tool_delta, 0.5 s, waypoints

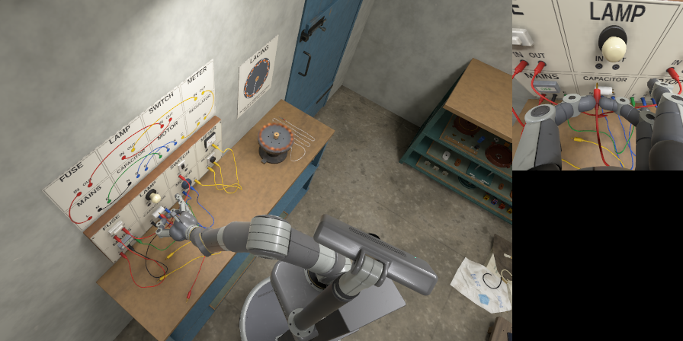R -273 1285 562, -69 50 53, 61 0 79, 5, tips 0 -16 159, 30 94 176, 0 12 161, -30 94 177. Base. Camera 2381, 6 85 53, 100 -7 0

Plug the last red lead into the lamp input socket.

R515504543500500500496t500517488i500499501m500475483r500500500
